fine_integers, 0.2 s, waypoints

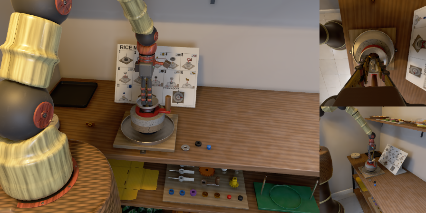R 589 -296 177, 0 0 -100, 98 -22 0, 25. Base. Camera -502 -225 840, 84 -9 -54, -11 -99 1
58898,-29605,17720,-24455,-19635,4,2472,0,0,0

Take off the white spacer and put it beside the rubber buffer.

58976,-29623,17679,-24449,-19633,4,0,-6,-6,1
